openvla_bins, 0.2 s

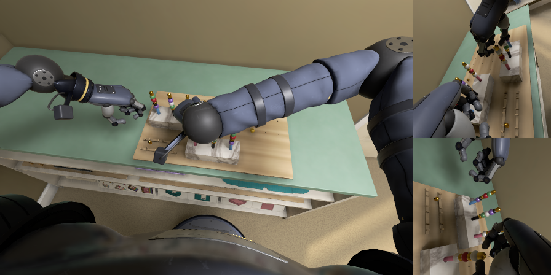R -37 -30 540, 23 30 93, -61 -69 38, 9, tips 18 30 106, 18 64 108, 7 43 74, -10 40 66, -22 40 59. L -226 -50 546, 3 55 83, -89 40 -23, 11, tips 18 -29 106, 18 -65 108, 6 -43 74, -10 -41 66, -22 -39 60. Base. Head 8 60. Camera 608, 0 -50 -86

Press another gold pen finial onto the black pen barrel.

130 117 122 127 127 128 27 128 127 128 128 128 128 128 128 128 128 128 128 128 128 128 128 128 128 128 128 128 28 128 128 128 128 128 128 128 128 128 128 128 128 128 128 128 128 128 128 128 128
